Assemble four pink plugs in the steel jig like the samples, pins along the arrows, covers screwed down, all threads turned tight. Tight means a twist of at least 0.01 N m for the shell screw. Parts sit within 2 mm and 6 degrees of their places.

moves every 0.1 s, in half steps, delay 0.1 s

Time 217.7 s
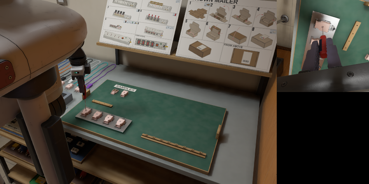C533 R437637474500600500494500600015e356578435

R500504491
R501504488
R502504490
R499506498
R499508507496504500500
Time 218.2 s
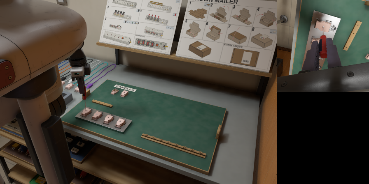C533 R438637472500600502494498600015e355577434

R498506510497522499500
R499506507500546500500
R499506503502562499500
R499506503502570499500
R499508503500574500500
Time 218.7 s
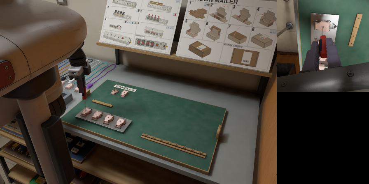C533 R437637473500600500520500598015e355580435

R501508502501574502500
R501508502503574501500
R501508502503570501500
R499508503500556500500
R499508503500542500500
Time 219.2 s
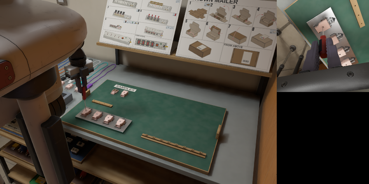C533 R437637473500600500573500568015e355585436

R499508503500528500500
R499508503503518501500
R500508500503510501500
hold
R498508501500502500500
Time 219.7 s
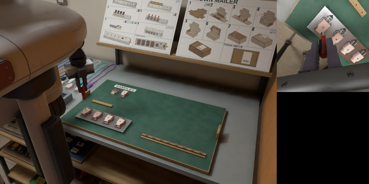C533 R438637473500600500587500550015e355586437

R499508503
hold
R500506500500496500500
R500500500500488500500
R500498500500482500500
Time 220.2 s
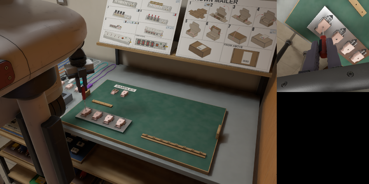C533 R437637474500600500587500550015e355586437

R500496500500480500500
R500494500500484500500
R498494501
R498492501500488500500
R500488500500476500500
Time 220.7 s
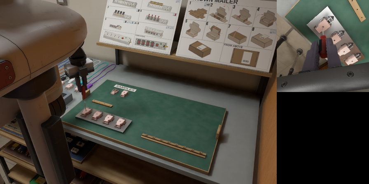C533 R437636474500600500579500561015e355585437

R502488499500448500500
R503494496500416500500
R504500495500392500500
R510500493500384500500
R516500492500382500500
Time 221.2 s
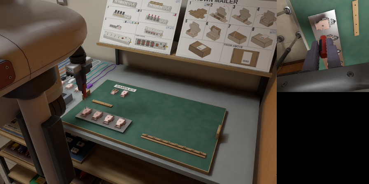C533 R438634473500600500537500593015e356579435

R520500490498382501500
R520502487498382501500
R522500486500382500500e518462504
R523500488500382500500e511492512
R523500488500382500500e510498515
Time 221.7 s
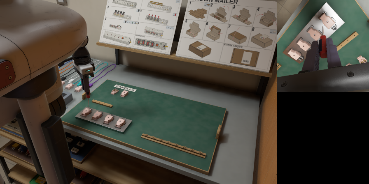C533 R443634471500600500440500580015e359568436

R521500489500382500500e510512520
R521500489500380500500e514494513
R521500489500380500500e514502518
R522500491500382500500e517492516
R522500491500382500500e513508520
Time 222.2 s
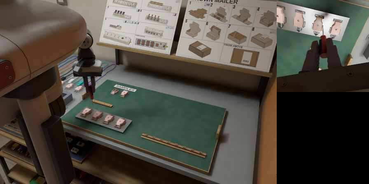C533 R448634468500600500401500490015e362568440

R519500493498382501500e515498515
R514500493498396501500e513486507
R509500495500420500500e513476500
R505500497500450500500
hold
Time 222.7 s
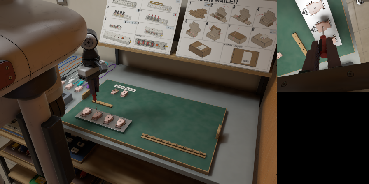C533 R453634466500600500447500415015e366565442

R500502500500494500500
hold
R500500500
R498500501
R495504503
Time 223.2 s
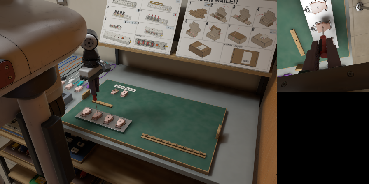C533 R453634466500600500456500410015e366564442

R491510505
R493512504
R497510504
R501506502
hold
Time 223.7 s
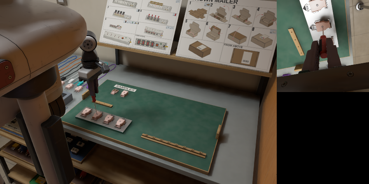C533 R451636467500600500456500410015e365565442

R503504505
R505504509
R506504511
R505504509
R501504502
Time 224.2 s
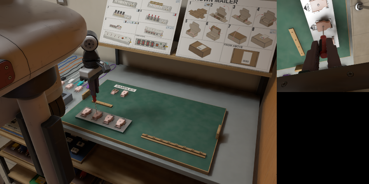C533 R452637468499600499456499410015e366565443

R497506495504504498500
R496506493504522498500
R497506495502548499500
R499506498500580500500
R499506498500604500500
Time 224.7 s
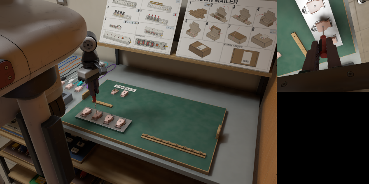C533 R452637467500600501438501422015e365567442

R499506498500618500500
R499506498500620500500
R500506500498620501500e497548515
R500506500498620501500
R498506501498622501500
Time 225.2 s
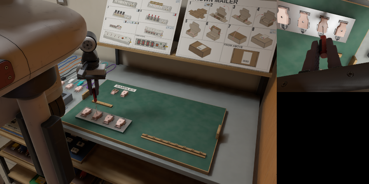C533 R452637467500600501400500510015e364576445

R497506499500622500500
R498506501500620500500
R498506501500620500500
R498506501500620500500
R500506500500620500500
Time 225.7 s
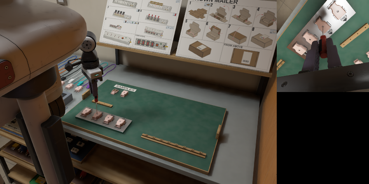C533 R451637467501600500458500591015e363585447

R501506502501620502500
R501506502501622502500
R499506503500620500500e504510503
R499506503500620500500e499494498
R501506502500620500500
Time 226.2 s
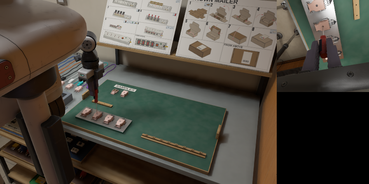C533 R451637467501600500556500583015e364591448

R501504502503620501500
R501504502503620501500e501504502
R501506502502620499500e501488497
R501506502502622499500
R501504502502616499500
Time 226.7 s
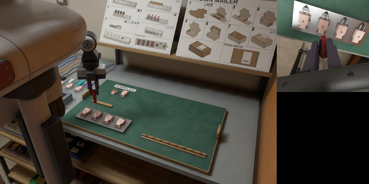C533 R451637467500600500600500495015e364591449

R501504502502594499500
R503504501502566499500
R502498499502536499500e499494498
R500494500502512499500e499472494
R500490500500488500500e495458491
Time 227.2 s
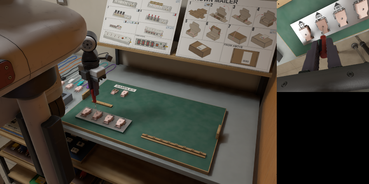C533 R452637467500600500579500439015e364593449

R500490500500466500500e498460492
R500494500500432500500
R498500501500402500500
R498500501498388501500
R497500499498384501500
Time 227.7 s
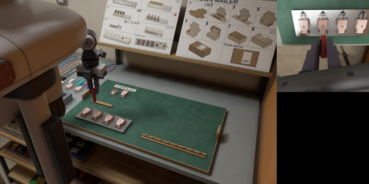C533 R452635467500600501599500487015e363584447

R499500498500384500500
R499500498500382500500e497474490
R500500500500382500500e499482494
R500500500500382500500
R499500498500384500500
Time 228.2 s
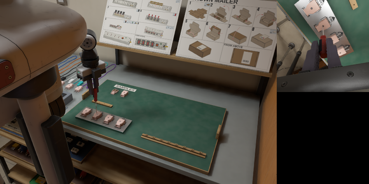C533 R451635467500600500563500577015e363576445

R499500498500384500500
R499500498500384500500
R500500500500382500500e501492497
R501500497500382500500e500500500
R502502499500382500500e502494499
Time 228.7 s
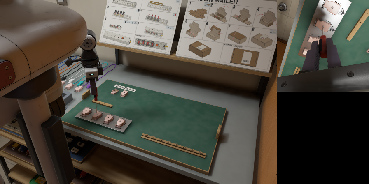C533 R451635467500600500468500595015e364568442

R500500500500384500500e502496499
R500500500500384500500e501494497
R500500500500384500500e502496499
R501500497498382501500e500512504
R502500499500382500500e500508504
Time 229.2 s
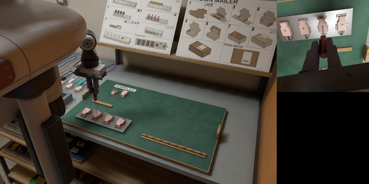C533 R451635466500600500403500523015e365567442

R500500500500382500500e502496499
R500500500500384500500e503500501
R500500500498388501500
R501500502498408501500e503496501
R500500500500434500500e501516506
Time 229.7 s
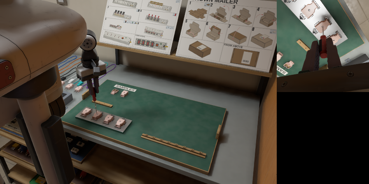C533 R451635466500600500427500431015e364568442

R502500499500466500500
hold
hold
hold
R498506501
